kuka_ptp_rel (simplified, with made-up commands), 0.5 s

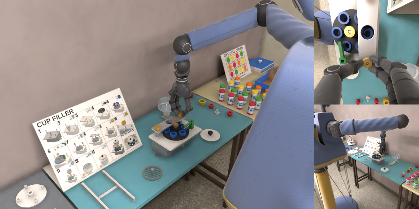R joints 97 44 -108 114 -76 -1 162, 682 -234 170, -1 0 -100, 100 -6 -1, 12, tips 0 -19 175, 15 16 177, -15 15 177. Torso joints 794. Base. Camera -128 696 961, 62 -59 -52, -69 -72 -1

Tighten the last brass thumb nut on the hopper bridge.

PTP_REL {A1 1.73, A2 -0.29, A3 -1.98, A4 0.33, A5 1.23, A6 0.77, A7 0.40}
GRIP(18.5)
SET_thumb({thumb_x 0.0, thumb_y -27.3, thumb_z 10.7})
SET_index({index_x 0.0, index_y 23.2, index_z 8.6})
SET_middle({middle_x 0.0, middle_y 22.5, middle_z 8.1})
SET_torso({t1 -2.4})
